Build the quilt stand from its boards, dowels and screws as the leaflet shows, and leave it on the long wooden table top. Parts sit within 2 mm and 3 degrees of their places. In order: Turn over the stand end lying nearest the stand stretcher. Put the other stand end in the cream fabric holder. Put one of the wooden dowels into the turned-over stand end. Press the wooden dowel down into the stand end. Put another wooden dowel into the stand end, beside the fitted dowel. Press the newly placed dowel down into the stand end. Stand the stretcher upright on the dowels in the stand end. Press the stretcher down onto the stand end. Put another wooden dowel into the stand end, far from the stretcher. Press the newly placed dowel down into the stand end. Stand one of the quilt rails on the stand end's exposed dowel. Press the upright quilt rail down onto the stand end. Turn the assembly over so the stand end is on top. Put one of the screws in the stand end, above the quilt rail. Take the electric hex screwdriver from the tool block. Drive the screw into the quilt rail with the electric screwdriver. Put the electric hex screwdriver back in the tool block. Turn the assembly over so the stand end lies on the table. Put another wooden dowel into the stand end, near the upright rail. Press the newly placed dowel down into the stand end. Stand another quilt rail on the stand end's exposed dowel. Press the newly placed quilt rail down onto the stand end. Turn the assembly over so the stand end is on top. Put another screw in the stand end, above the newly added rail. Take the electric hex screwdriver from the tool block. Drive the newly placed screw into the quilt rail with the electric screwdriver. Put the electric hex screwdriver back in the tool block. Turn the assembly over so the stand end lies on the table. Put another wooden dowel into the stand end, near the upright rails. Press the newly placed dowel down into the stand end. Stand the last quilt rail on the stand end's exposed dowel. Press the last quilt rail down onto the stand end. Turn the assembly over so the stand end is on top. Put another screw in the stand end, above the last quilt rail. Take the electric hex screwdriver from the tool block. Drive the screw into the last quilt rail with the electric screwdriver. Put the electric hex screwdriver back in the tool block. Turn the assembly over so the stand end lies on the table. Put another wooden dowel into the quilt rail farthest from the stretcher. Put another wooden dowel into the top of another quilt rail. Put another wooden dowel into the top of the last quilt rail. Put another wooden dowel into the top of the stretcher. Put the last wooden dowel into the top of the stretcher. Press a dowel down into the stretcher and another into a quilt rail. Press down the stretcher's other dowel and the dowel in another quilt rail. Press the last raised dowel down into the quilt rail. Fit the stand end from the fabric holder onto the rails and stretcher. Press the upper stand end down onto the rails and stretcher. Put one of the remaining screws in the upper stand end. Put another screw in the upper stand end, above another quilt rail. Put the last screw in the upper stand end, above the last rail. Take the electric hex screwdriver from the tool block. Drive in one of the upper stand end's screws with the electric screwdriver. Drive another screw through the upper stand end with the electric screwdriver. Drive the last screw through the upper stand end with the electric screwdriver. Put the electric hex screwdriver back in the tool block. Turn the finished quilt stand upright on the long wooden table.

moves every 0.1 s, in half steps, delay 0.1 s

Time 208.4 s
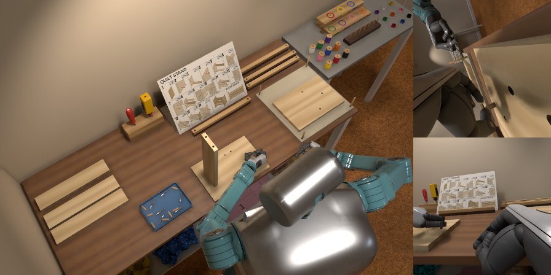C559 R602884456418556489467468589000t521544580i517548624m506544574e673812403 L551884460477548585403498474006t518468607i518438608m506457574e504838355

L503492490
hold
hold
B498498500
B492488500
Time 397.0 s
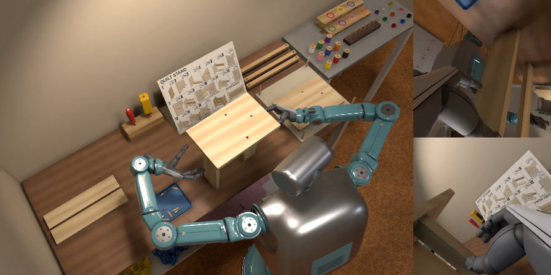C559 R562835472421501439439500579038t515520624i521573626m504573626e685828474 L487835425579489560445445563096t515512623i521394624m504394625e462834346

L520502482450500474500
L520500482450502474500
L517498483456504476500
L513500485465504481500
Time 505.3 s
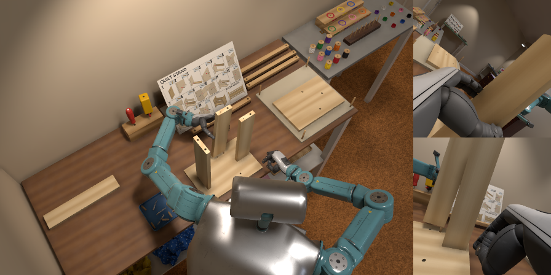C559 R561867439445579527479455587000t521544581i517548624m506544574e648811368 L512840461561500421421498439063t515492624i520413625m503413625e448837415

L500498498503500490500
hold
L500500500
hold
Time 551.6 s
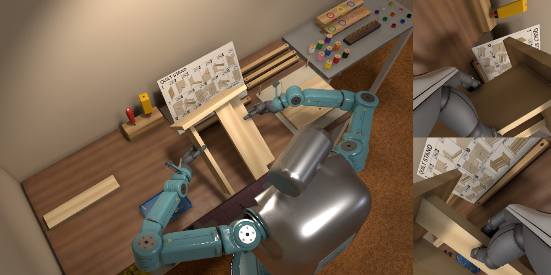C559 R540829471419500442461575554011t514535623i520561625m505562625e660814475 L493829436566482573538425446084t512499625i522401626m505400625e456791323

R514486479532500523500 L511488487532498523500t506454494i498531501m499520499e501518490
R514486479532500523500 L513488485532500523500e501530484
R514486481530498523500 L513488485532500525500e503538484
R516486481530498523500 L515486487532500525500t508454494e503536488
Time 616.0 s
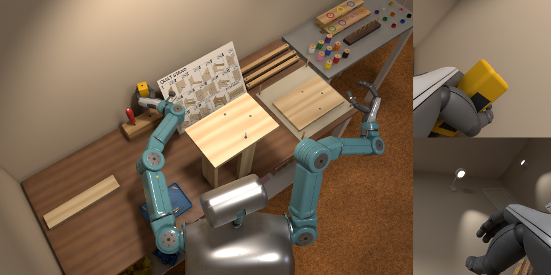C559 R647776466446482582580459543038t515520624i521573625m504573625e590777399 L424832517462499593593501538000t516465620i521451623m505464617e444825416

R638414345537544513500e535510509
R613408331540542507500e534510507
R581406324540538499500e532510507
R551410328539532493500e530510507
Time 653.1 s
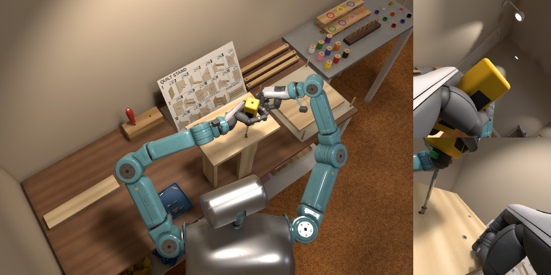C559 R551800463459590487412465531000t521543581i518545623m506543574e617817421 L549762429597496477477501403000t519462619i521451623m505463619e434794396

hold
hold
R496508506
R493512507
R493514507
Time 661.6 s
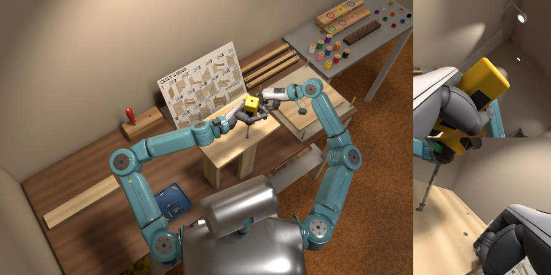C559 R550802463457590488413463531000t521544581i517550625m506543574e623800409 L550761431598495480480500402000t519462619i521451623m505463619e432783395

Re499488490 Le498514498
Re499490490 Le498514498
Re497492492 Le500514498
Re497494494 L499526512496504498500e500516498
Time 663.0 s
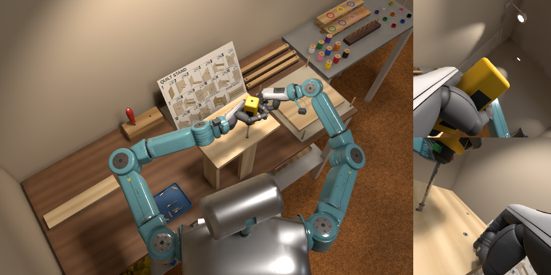C559 R550802463457590488413463531000t521544581i517550625m506543574e622794406 L550761431598495482482500402000t519462619i521451623m505463619e432783394

L500526522494480497500
L496526524494478496500
hold
L495524514496494496500
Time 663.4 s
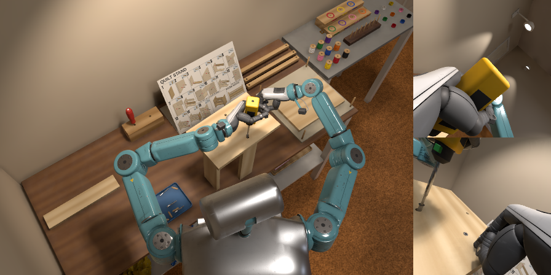C559 R550802463457590488413463531000t521544581i517551625m506543574e622794406 L550761433600496495495500400000t519462619i521451623m505464619e435790396

L497526514
hold
Ri499504500
hold
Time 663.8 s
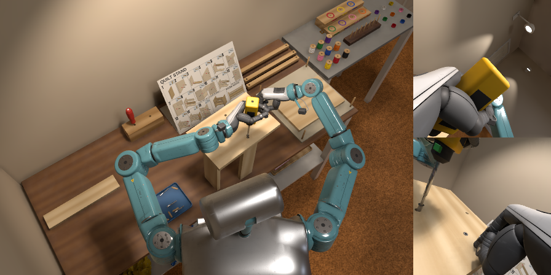C559 R550802463457590488413463531000t521544581i517552626m506543574e622794406 L550761433600495495495501400000t519462619i521451623m505464619e435790396

hold
Ri499503500
hold
hold
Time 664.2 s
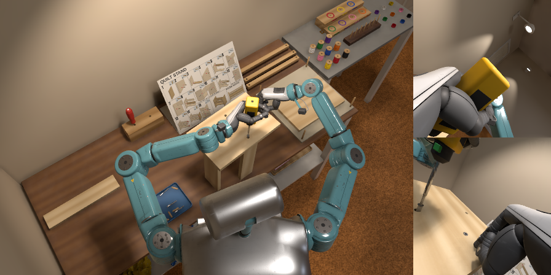C559 R550802463457590488413462531000t521544581i517552626m506543574e622794406 L550761433600495495495501400000t519462619i521451623m505464619e435790396

hold
Ri499502500
hold
hold
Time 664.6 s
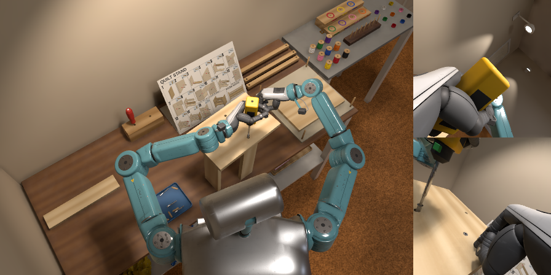C559 R550802463457590488413462531000t521544581i517552626m506543574e622794406 L550761433600495495495501400000t520462619i521451623m505464619e435790396

hold
Ri499501500
hold
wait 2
L496526518496490498500
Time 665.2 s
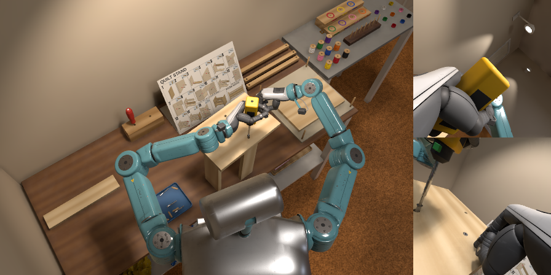C559 R550802463457590488413462531000t521544581i517552626m506543574e622794406 L550761433600495495495500400000t520462619i521451623m505464619e435791396

L496526518496484498500e514532503
Ri500500499 L497526516496488498500e508530501
L497526516e504524498
Le502522498
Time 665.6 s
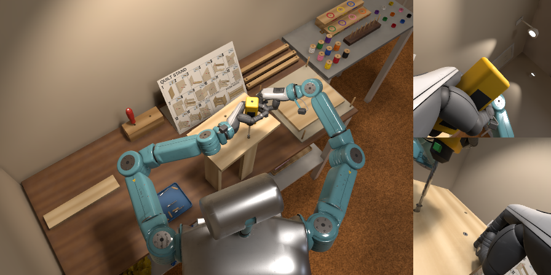C559 R550802463457590488413462531000t521544581i517552626m506543574e622794406 L550761433600494501501500400000t520462619i521451623m505464619e437792397

hold
Ri500499499
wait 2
R506534504
R508534505
R510534505i500498499
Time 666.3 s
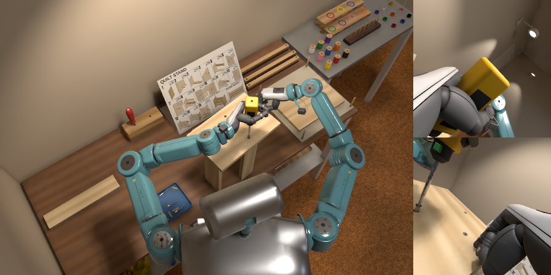C559 R550802463457590488413462531000t521544581i517553626m506543574e622794406 L550761433600494501501500400000t520462619i521451623m505464619e437792397

R510534505
Ri500495498
R508532505i500495498
hold
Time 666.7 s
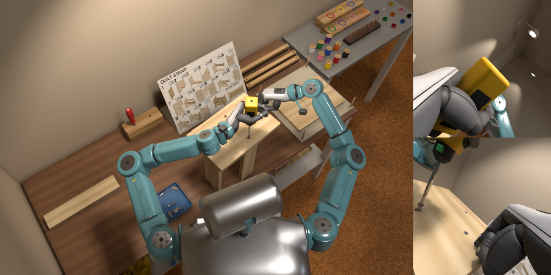C559 R551802462457590488413462531000t521544581i516555626m506543574e623794405 L550761433600494501501500400000t520462619i521451623m505464619e437792397

R505532506i501494498
Ri501493498
hold
Ri501492497
hold
R506532504i501491497
R508532505i501490497
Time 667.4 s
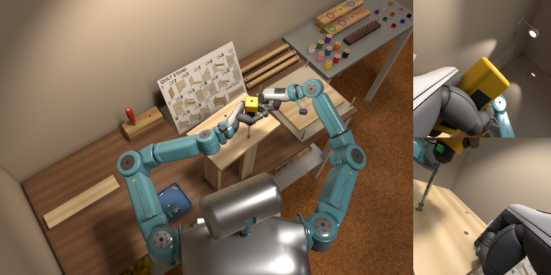C559 R551802462457590488413462531000t521544581i516554626m506543574e623794405 L550761433600494501501500400000t520462619i521451623m505464619e437792397

Ri501490496
hold
Ri502485495
Ri503480492
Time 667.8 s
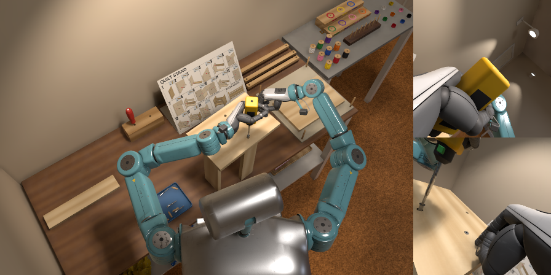C559 R551802462457590489413462531000t521544581i516558627m506543574e623794405 L550761433600494501501500400000t520462619i521451623m505464619e437792397

Ri503481493
Ri504479492
Ri503481493
Ri503481493
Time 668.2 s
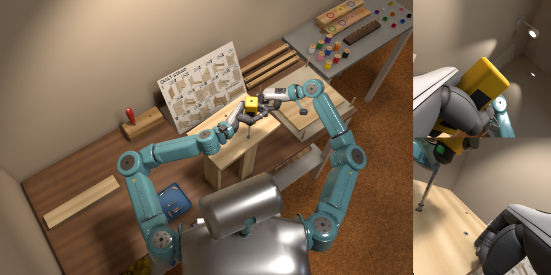C559 R551802463457589489413462531000t521544581i517555626m506543574e623794405 L550761434600494501501500400000t520462619i521451623m505464619e437792397

Ri504478491
hold
R506532504
R506524504i504479491
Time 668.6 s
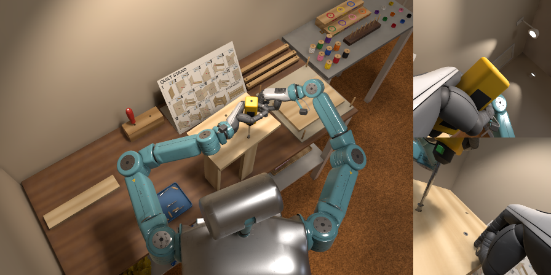C559 R551802463457589489413462531000t521544581i516553626m506543574e623794405 L550761434600494501501500400000t520462619i521451623m505464619e437792397

R504518504i504479491
R502510504i504479491
R502504502i503486493
R502498502i502490495
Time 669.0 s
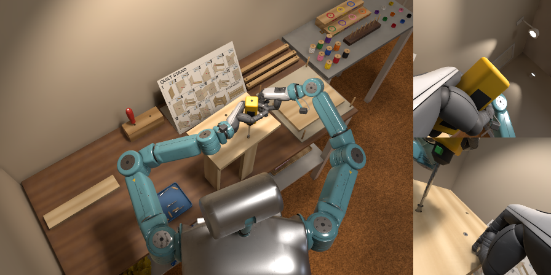C559 R551801463459590488412464531000t521544581i519540622m506543574e623793406 L550761434600494501501500400000t520462619i521451623m505464619e437792397

R500492500
R498486498498504500500t500501500i500501501
R497486490498508500500i499506503
R498488478500516500500i499507503
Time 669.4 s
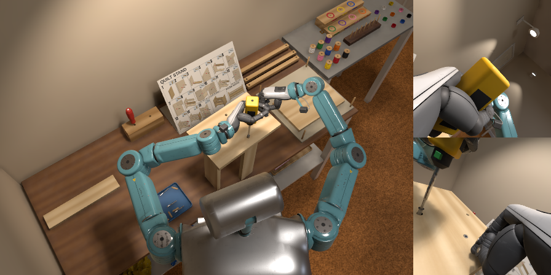C559 R551799462459590487412465533000t521543581i519540621m506543574e624792405 L550761434600495501501500400000t520462619i521451623m505464619e437792397

R497494466500524500500i499506502
R494498455500528500500i499502501
R492502449500530500500e560492455
R492502447500532500500i499502501
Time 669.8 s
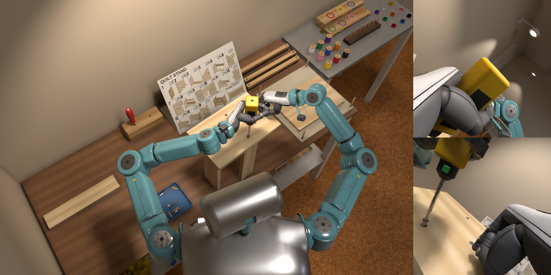C559 R550797452458591496421465550000t521544580i518546624m506543574e635792397 L550761434600495501501500400000t520462619i521451623m505464619e437792397

R493502445498532500500i500502501
R490504447498532502500
R492506453500528502500
R493512465500522500500
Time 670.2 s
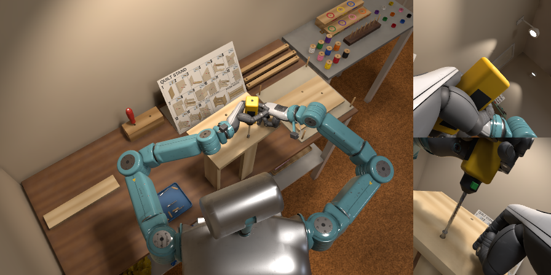C559 R549798442458590505433465565000t521544580i518547624m506543574e644789389 L550761434600495501501500400000t520462619i521451623m505464619e437792397

R496516480498514500500
R497516492
R498512498498504500500
hold
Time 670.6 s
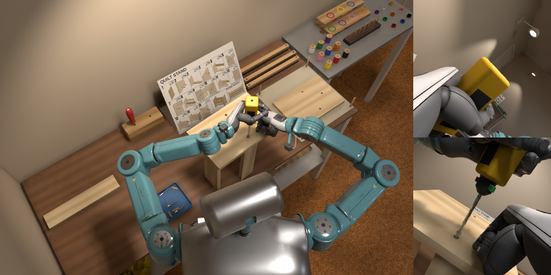C559 R548800438458590509439465571000t521544580i518547624m506543574e645790388 L550761434600495501501500400000t520462619i521451623m505464619e437792397

hold
hold
R493504511
R489508517
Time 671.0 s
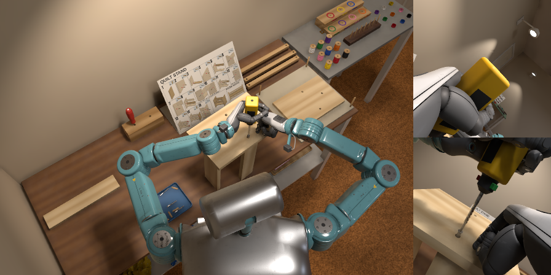C559 R548800438458591509440465572000t521544580i518547624m506543574e645790388 L550761434600495501501500400000t520462619i521451623m505464619e437792397

R491512513
R497514508
R500518504
R500526504i499501500
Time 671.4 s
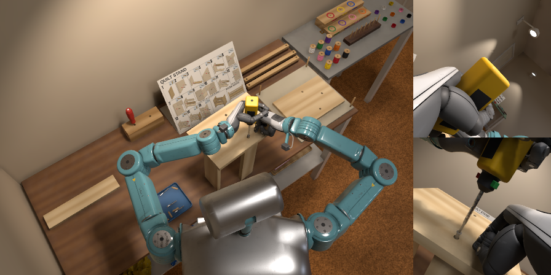C559 R547801439458590509440464571000t521544580i518547624m506543574e644790389 L550761434600495501501500400000t520462619i521451623m505464619e437792397

R500530504
R500532504
Ri499502501
Ri499502501
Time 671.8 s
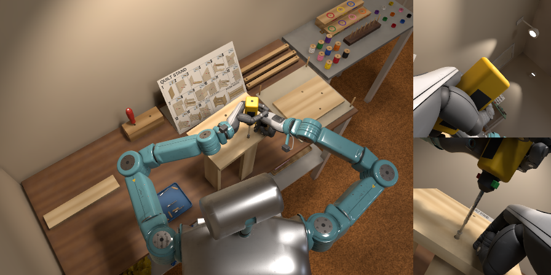C559 R547801439457590511440463571000t521544580i517548625m506543574e645791388 L550761433600495501501500400000t520462619i521451623m505464619e437792396

hold
Ri500499500
hold
hold
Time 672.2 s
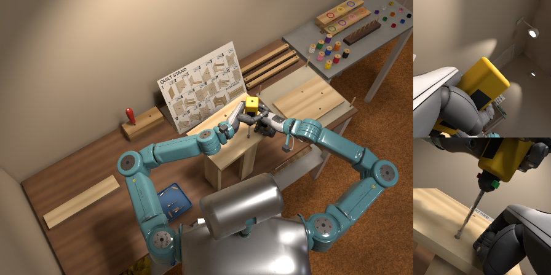C559 R547801439457590511440463571000t521544580i517548625m506543574e645791388 L550761434600495501501500400000t520462619i521451623m505464619e437792397

R497536508
R499540508
R499540506
hold
hold
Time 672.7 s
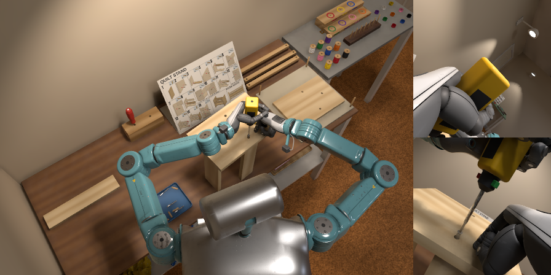C559 R547801439457589511440462570000t521544580i517548625m506543574e645791388 L550761433600495501501501400000t520462619i521451623m505464619e437792397

L495526516494498496500
L497528516
R497540508 L499530514496498496500
L499532514496498496500
hold
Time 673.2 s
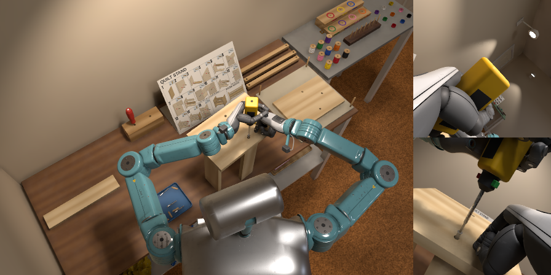C559 R547802439457589511440462571000t521544580i517547624m506543574e645791388 L550761433600493501502501400000t520462619i521451623m505464619e437793397

L496532518494498496500
hold
hold
hold
Ri499501500 L497532514494514496500e493532493
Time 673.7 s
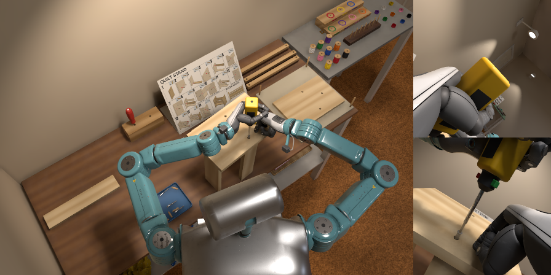C559 R547802439457589511440462571000t521544580i517547624m506543574e645791388 L550761433600493502502500400000t520462619i521451623m505464619e437793397

L499534508494532497500e481512490
L497534506494540497500e471480487
Ri500499500 L496534506494540496500e475442488
Re500504500 L496534506492542495500
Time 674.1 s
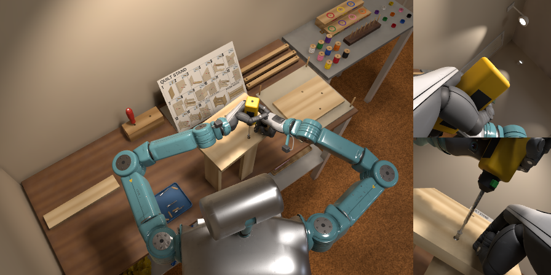C559 R547801439457589511440462571000t521544580i517547624m506543574e645791388 L550761430597494477477500403000t520462619i521451623m505464619e432783394

L491532507492542495500
Ri499502500 L489532511492540495500
L489532509492538497500
Ri499502500 L491532507494526497500
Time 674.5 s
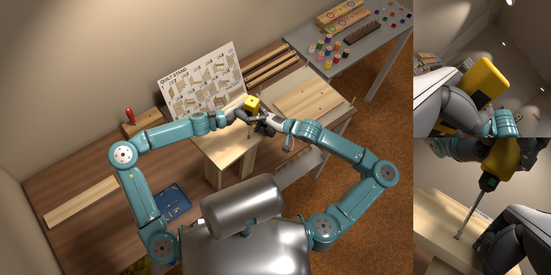C559 R547801439457589511440462571000t521544580i517548624m506543574e645790388 L549761428587494451451500413000t520462619i521451623m505463619e436760390

Ri499505501 L495532512494510497500
Ri498506502 L497532514494496497500
Ri499501500 L499532516494488497500
L501532516494490499500
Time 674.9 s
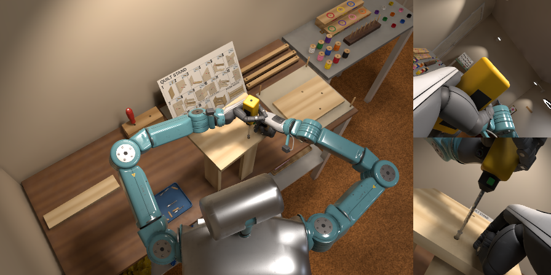C559 R547801439457589511440462571000t521544580i517549624m506543574e645790388 L549761428588493453453501412000t520462619i521451623m505463619e435761391

Ri500498499
Ri500498499
Ri500497499
Ri501495499
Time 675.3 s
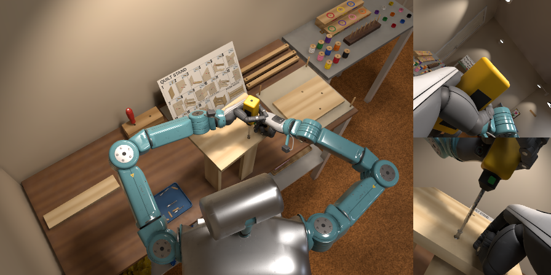C559 R547802439457589511440462571000t521544580i518547623m506543574e645791388 L549761428589494455455500411000t520462619i521451623m505463619e435761390

Ri501495499
Ri501494498
L499532514
Ri501494497 L499532512
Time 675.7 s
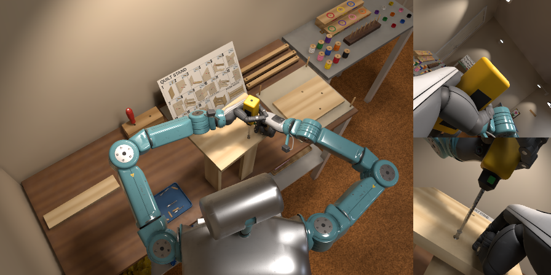C559 R546802440457590511440462571000t521544580i518545623m506543574e645790388 L549761428589494455454500411000t520462619i521451623m505463619e435761390

Ri501493497 L499532510494498497500
L499532510
Ri501493497
Ri501492496
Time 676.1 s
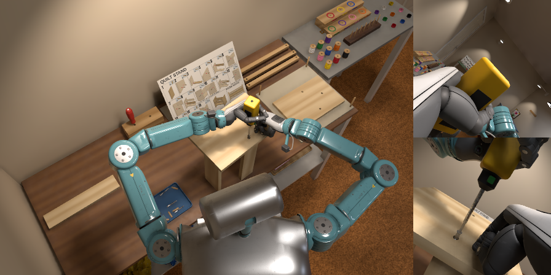C559 R546802440457590511440462571000t521544580i518544623m506543574e645790388 L549761427589494455455500411000t520462619i521451623m505463619e435761390

hold
L499532514
hold
Ri502492496
hold
R502532502494500497500
R502526502496500498500i502491496
R500518504498500498500
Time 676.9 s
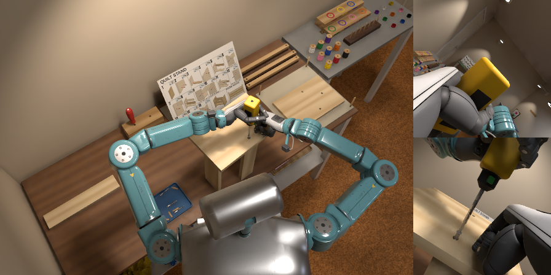C559 R546802440456589511440462570000t521544580i518543623m506543574e645791388 L549761428589494455455500411000t520462619i521451623m505463619e435761390

R500508504498500500500
R500502504498500500500i502493496
R502498502
R502494500i501495497
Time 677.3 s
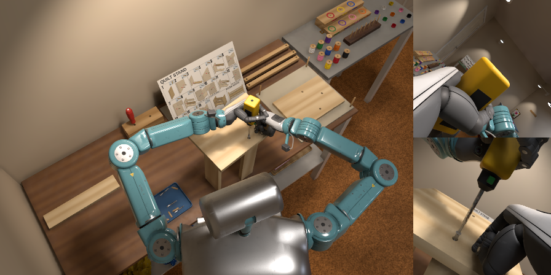C559 R546802440456589510440463570000t521544580i518542622m506543574e645791389 L549761428589494455455500411000t520462619i521451623m505464619e435761390

R502492500500500500500
R502492502i500501501
Ri498508504
Ri498509504
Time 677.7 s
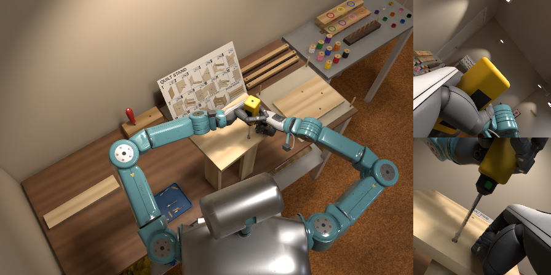C559 R546800440456589510440462570000t521544580i518541622m506543574e645790389 L549761428589494455455500411000t520462619i521451623m505464619e435761390

Ri499506503
hold
hold
R496508502
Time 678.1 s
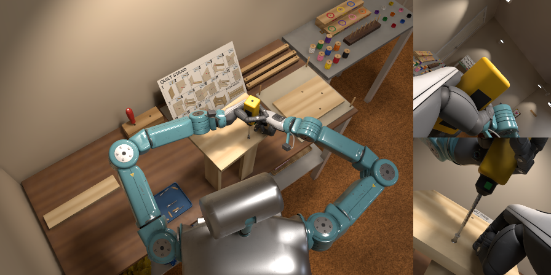C559 R546800440456589510440462570000t521544580i518546624m506543574e645790389 L549761428589494455455500411000t520462619i521451623m505464619e435761390

R492512499
R494516501
R498516504
R500516504
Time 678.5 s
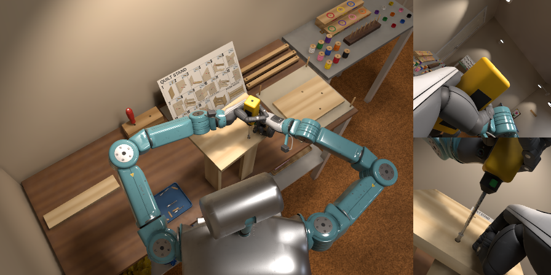C559 R545802439456589511440462570000t521544580i518546624m506543574e644791389 L549761428589494455455500411000t520462619i521451623m505464619e435761390

R500522504i499502501
R500524504
R499528506
Ri500501500
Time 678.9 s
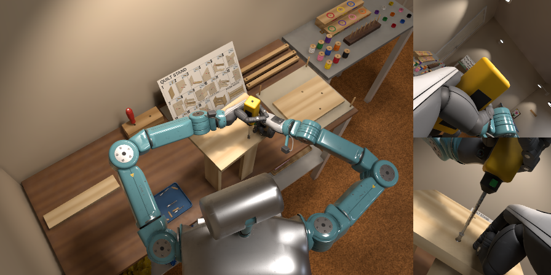C559 R546802439455589512440460570000t521544580i517548625m506543574e645791388 L549761427589494455455500411000t520462619i521451623m505464619e435761390

hold
Ri500499500
hold
Ri500498500
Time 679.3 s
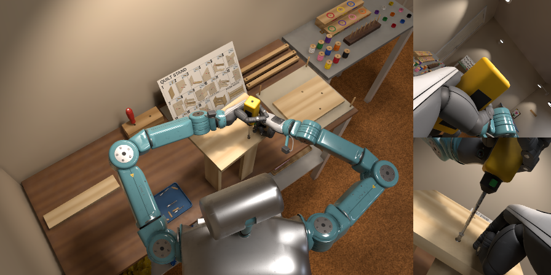C559 R546802439455589512440460570000t521544580i517548625m506543574e645791388 L549761427589494455455500411000t520462619i521451623m505464619e435761390

Ri500499500 L499532514492498497500
Ri500501500 L499532516492494497500
Ri500501500 L499532516492492497500
L498532518492492497500
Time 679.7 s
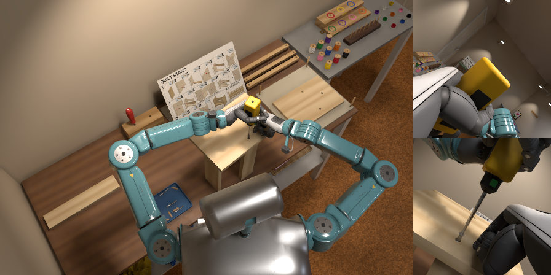C559 R546802439455589512440460570000t521544580i517548625m506543574e645791388 L550761428590494457457500410000t520462619i521451623m505464619e434762391

L497532516492492495500
R497528506i500499500 L497532516492492495500
L499532516492494497500
Ri500498499 L498532518492494497500
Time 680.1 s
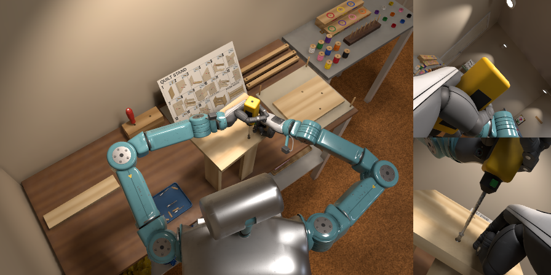C559 R546802439455589512440460570000t521544580i517548625m506543574e645791388 L550761428592494461461500408000t520462619i521451623m505464619e433765391

Ri500499500 L499532516492494497500
L497532516492494495500
Ri500498499 L497532514494494496500
hold
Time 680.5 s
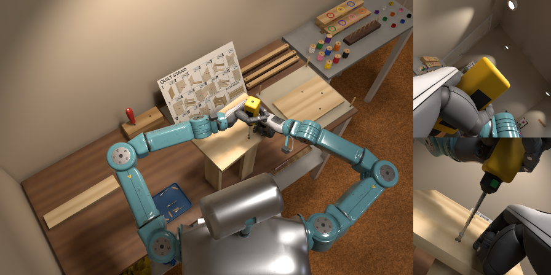C559 R546802439455589512440460570000t521544580i517548625m506543574e645791388 L550761428593494464464501407000t520462619i521451623m505464619e432769392

L498532518492494497500
Ri499501500
Ri499502501
L496532518492496495500
